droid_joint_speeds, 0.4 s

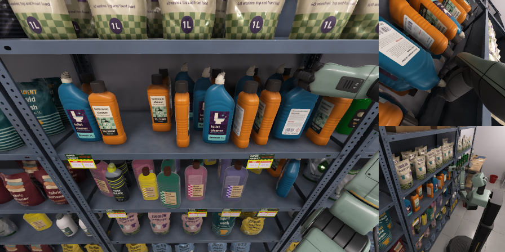R joints 58 68 91 85 -86 -113, 621 -399 1397, 98 -21 4, 21 98 0, 22, tips 20 35 148, 30 76 150, 9 76 149, -13 52 68. Torso joints 509. Base. Head 0 31. Camera 121 -1 1512, 85 0 -52, 0 -100 0

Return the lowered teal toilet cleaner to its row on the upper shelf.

[-0.04, 0.01, -0.08, -0.02, 0.01, -0.06, 0.94, 0.000, 0.000, 0.000, 0.000, 0.000, 0.000, 0.000, 0.000, 0.000, 0.000, 0.000, 0.000, 0.000, 0.000, 0.000, 0.000, 0.00, 0.00]
